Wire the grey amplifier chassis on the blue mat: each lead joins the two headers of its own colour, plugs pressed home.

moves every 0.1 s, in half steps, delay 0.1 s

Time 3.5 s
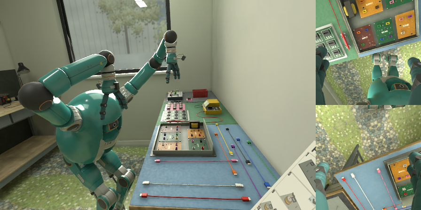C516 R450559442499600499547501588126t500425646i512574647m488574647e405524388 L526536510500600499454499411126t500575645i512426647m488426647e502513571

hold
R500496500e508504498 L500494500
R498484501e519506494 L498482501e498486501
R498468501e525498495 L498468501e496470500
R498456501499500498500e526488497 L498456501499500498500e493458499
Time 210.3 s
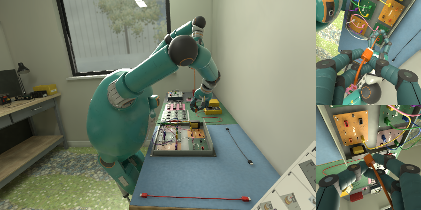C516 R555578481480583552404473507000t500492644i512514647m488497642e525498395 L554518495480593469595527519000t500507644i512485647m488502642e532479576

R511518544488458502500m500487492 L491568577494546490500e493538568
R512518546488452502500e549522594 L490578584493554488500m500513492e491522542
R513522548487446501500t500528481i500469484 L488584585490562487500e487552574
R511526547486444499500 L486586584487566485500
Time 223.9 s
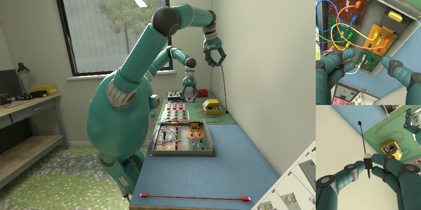C516 R582515484530589535424500565009t500486645i512513647m488512647e513474411 L550572514488594467596519519042t500530646i512471646m488471647e531498601

R424446451481466511500e492502482 L503500489
R426462455481466511500e495504482 L502500476
R434482457480468509500 L503500461
R441492460482470508500 L506500450
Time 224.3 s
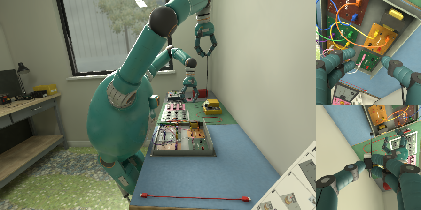C516 R565503474514595528410500544009t500486645i512513647m488512647e511475406 L551572512488594468596519519042t500530646i512471646m488471647e533498598

R447498468483474507500t500510496i500493497m500491497 L506502441
R456498475487478505500t500508497i500494498m500493498 L507500436
R466500480490482503500 L506500441
R475502484492486502500m500492497 L506500450
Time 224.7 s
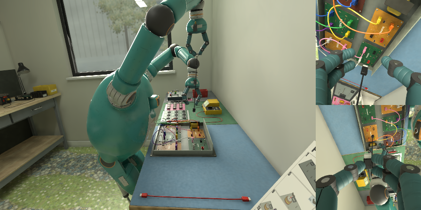C516 R553501467505598518403500525009t500486645i512513647m488512647e508474403 L552572499488594468596519519042t500530646i512471646m488471647e540495587

R482500489494492501500 L504500463
R490500494496496500500 L503500473
R495500498497498502500 L501500486
hold
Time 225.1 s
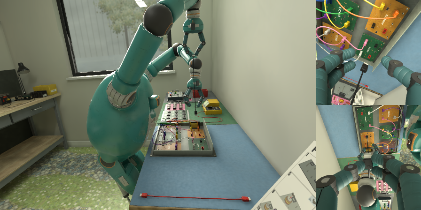C516 R549502464503599514402500518009t500486645i512513647m488512647e506474401 L553572491488594468596519519042t500530646i512471646m488471647e544495579

R501502502500500500500
hold
hold
hold
